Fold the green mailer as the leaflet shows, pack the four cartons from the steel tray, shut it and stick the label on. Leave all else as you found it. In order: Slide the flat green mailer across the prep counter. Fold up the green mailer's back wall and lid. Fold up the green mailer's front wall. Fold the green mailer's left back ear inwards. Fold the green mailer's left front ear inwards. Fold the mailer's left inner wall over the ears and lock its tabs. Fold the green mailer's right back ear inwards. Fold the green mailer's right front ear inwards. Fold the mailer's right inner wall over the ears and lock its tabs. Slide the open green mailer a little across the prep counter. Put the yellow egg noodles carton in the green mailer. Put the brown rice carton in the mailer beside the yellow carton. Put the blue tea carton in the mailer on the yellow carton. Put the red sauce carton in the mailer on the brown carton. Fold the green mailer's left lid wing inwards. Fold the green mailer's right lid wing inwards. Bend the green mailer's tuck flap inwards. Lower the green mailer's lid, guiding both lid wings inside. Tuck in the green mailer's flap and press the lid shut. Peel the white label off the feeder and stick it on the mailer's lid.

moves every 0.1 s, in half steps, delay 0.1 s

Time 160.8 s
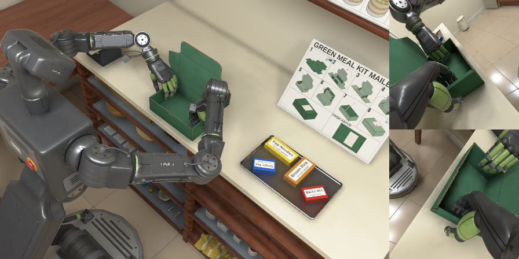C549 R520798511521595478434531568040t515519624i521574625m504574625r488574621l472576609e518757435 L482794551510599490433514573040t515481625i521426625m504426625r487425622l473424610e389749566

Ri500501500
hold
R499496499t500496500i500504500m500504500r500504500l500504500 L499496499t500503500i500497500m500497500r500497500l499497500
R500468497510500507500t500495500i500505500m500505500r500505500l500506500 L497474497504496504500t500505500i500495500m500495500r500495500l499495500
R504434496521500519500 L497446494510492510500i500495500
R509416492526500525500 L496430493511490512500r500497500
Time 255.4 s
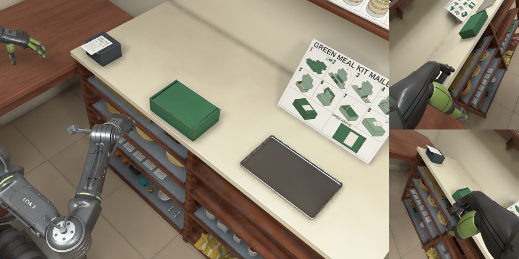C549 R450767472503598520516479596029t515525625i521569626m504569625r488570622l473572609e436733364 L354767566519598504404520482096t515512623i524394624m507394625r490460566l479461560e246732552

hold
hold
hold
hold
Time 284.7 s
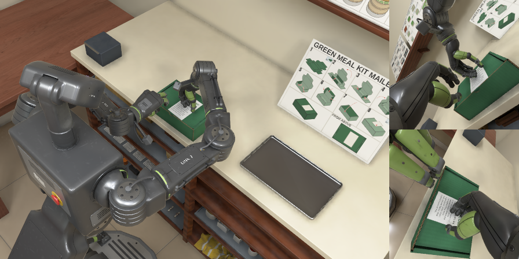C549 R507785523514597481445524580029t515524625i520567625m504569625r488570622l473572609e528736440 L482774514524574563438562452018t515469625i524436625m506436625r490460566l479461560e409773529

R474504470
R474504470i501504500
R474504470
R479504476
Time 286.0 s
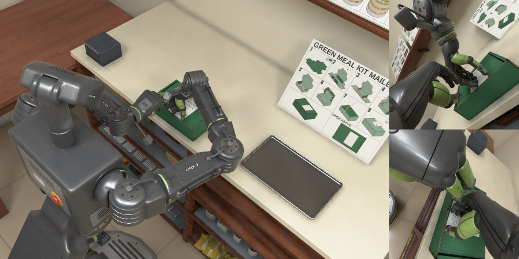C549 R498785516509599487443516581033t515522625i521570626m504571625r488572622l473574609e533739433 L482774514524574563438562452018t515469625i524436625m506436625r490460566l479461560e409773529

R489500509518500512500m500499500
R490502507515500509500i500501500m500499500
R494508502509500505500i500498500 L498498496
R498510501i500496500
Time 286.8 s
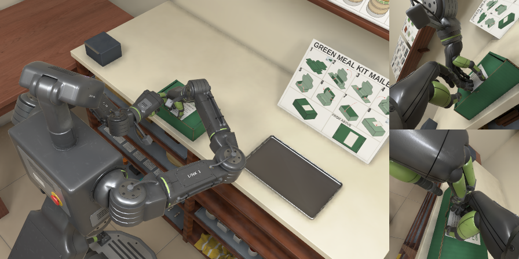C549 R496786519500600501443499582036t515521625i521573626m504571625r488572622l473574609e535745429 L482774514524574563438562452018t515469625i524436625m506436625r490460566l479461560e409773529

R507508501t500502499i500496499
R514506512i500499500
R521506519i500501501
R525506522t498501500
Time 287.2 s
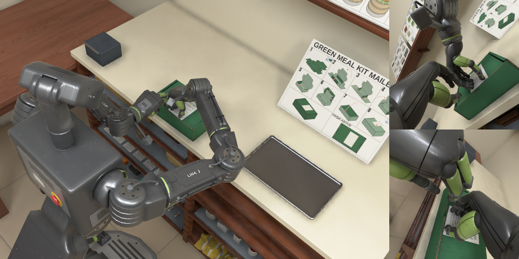C549 R498786521500600500442500582032t517523624i521570625m504570624r488572622l473574609e534745431 L482774514524574563438562452018t515469625i524436625m506436625r490460566l479461560e409773529

R525504522i500501500
R525506522t497499501m500503502
R525506524i500502500
R525506524
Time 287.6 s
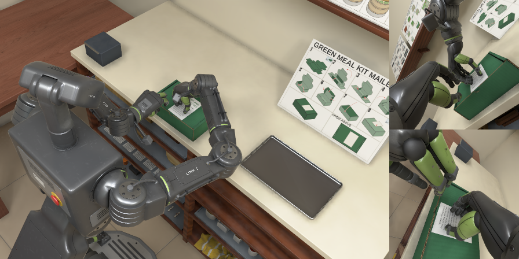C549 R503786527500600500442500582033t516523624i521571625m504570625r488572622l473574609e531745435 L482774514524574563438562452018t515469625i524436625m506436625r490460566l479461560e409773529

R525506524
R526506521m499503502
R525506522
R525506522t497500499m499504501
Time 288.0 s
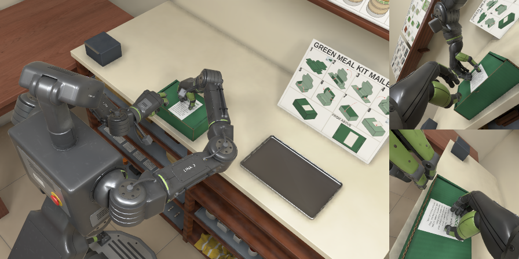C549 R507786531500600500442500582033t516522625i521572625m504570625r488572622l473574609e529745438 L482774514524574563438562452018t515469625i524436625m506436625r490460566l479461560e409773529

R527506523
R527506523
R520506517t498499500
Rm500504502
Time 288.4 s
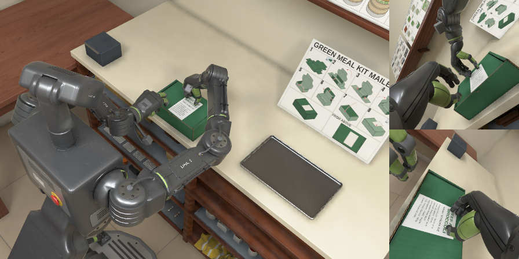C549 R512786537499600500442500582034t514523624i521572625m504571625r488572622l473574609e524743444 L482775514524574563438562452018t515469625i524436625m506436625r490460566l479461560e409773529

R504506500
hold
Rt499499501
R504506500
R510506502
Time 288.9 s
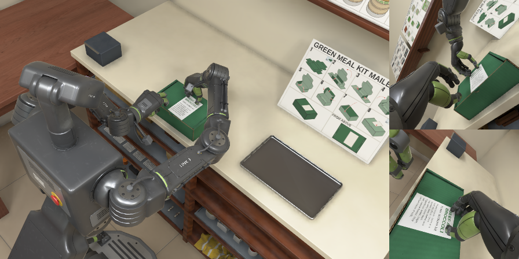C549 R512786537500600500442500582034t515522625i521572625m504571625r488572622l473574609e523743445 L482774514524574563438562452018t515469625i524436625m506436625r490460566l479461560e409773529

R513506505
R516506506
R513500505
R509486501m499502501
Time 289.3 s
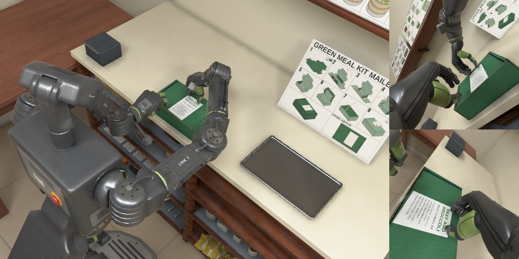C549 R514786538500600500442500582035t515522625i521572625m504573626r488572622l473574609e522742446 L482774514524574563438562452018t515469625i524436625m506436625r490460566l479461560e409773529

R508470488500502500500t500491500i500508500m499510501r500508500l500507500 L495496509499502503500t500511500i500490500m500490500
R512460467502506499500t501492499m500507499 L482488525497506503500i500489500m500489500
R521460441502508499500m501504499l500506500 L469482539496512506500
R529460425500512500500m501499499e562490426 L458480555493514509500
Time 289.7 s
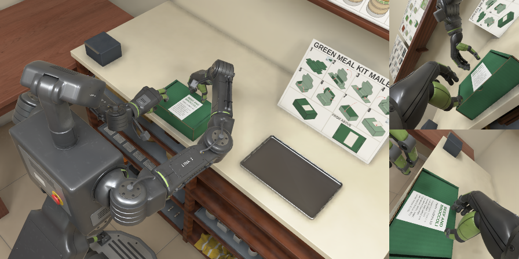C549 R518779533501600501445500584051t514514624i521579625m504581626r488579622l473581609e529741439 L478773520524576561434559453038t514479625i524426625m506426625r490460566l479461560e400770533

R532462417498512501500t501500500e557488419 L454478565493516509500
R536462415498512501500e550488418 L453476570493516509500
R536462415498514501500 L453478570493516509500
R536462415498514501500 L454478571491516510500
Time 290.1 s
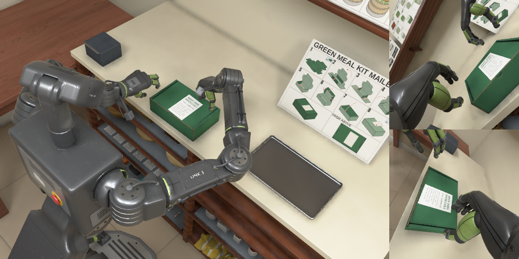C549 R525772517501600500453500588050t515514624i521580625m504579626r488580622l473582609e538738425 L470769533525580555425552458040t514480625i524426625m506426625r490460566l479461560e380761538

R536462415501512502500 L455476569491516510500
R536464415499512503500 L454476567492516508500
R538464415498512501500 L455476569492516508500
R537462417498512501500e515480422 L455478569493518509500
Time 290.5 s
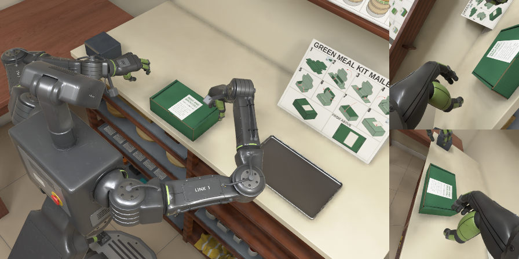C549 R533763497500600500463500593050t515514624i521580625m504579626r488580622l473582609e546736403 L458764550525585546416543466040t514480625i524426625m506426625r490460566l479461560e351744533

R528468434500510500500 L465480556494514507500
R514484466500506500500 L481488527
R502496490 L496496506498502501500
hold
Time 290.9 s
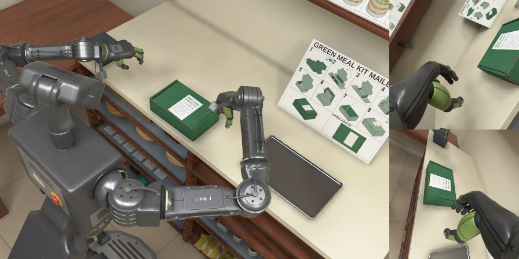C549 R537759488500600501468499595050t515514624i521580625m504579626r488580622l473582609e547734394 L453762558525587542413539470040t514480625i524426625m506425625r490460566l479461560e344739530

hold
hold
hold
hold
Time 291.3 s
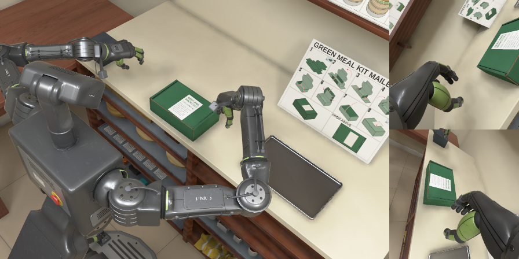C549 R537759488500600500468500595050t515514624i521580625m504579626r488580622l473582609e547734394 L454762558525588541413539470040t514480625i524426625m506425625r490460566l479461560e345739530

L498498496
hold
L500498496
hold
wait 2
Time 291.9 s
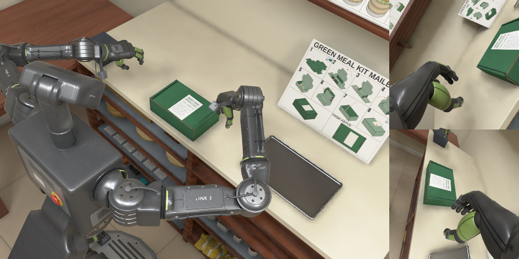C549 R537759488500600500468500595050t515514624i521580625m504579626r488580622l473582609e547734394 L454762557525588541413539470040t514480625i524426625m506425625r490460566l479461560e345739530

hold
hold
hold
hold
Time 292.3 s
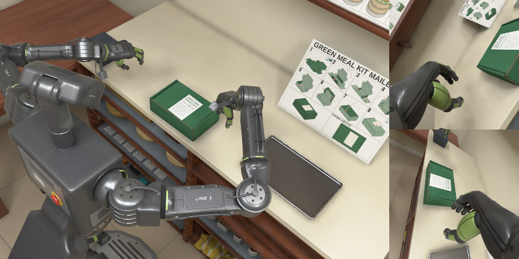C549 R537759488500600500468500595050t515514624i521580625m504579626r488580622l473582609e547734394 L454762557525588541413539470040t514480625i524426625m506425625r490460566l479461560e345739530

hold
hold
hold
hold
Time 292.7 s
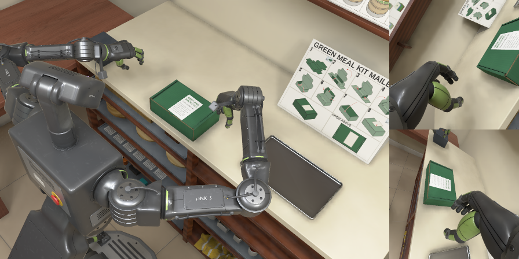C549 R537759488500600500468500595050t515514624i521580625m504579626r488580622l473582609e547734394 L454762557525588541413539470040t514480625i524426625m506425625r490460566l479461560e345739530

done
